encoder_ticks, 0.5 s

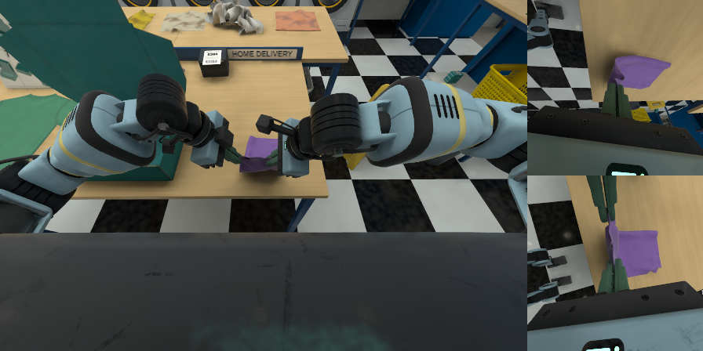R joints 107 34 -88 126 -116 67 3, 433 -20 115, 29 42 -86, 95 -3 31, 2. L joints 83 37 -58 122 -108 85 -21, 441 70 114, 14 -43 -89, 98 -6 19, 2. Torso joints 416. Base. Head 0 60. Camera 175 0 486, 50 0 -87, 0 -100 0
3271,2440,1044,3482,724,2812,2080,2,2998,2465,1385,3435,814,3016,1804,2,416,0,0,2048,2047,2732

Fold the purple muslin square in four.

3289,2434,1074,3348,877,2798,1956,0,3048,2406,1392,3276,886,3045,1722,0,416,0,0,2048,2047,2731
